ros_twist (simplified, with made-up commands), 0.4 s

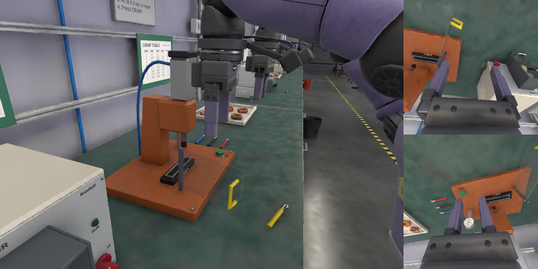R 401 -178 247, 1 3 -100, 19 98 3, 26. L 446 83 247, 0 0 -100, 0 100 0, 68. Camera 365 431 360, 27 -89 -36, -95 -30 3

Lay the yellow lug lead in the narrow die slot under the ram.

right_twist: {linear: {x: -0.052, y: 0.121, z: -0.146}, angular: {x: 0.23, y: 0.03, z: -1.26}}
right_gripper: {position: 0.026}
left_twist: {linear: {x: 0.000, y: 0.000, z: 0.000}, angular: {x: 0.00, y: 0.00, z: 0.00}}
left_gripper: {position: 0.068}
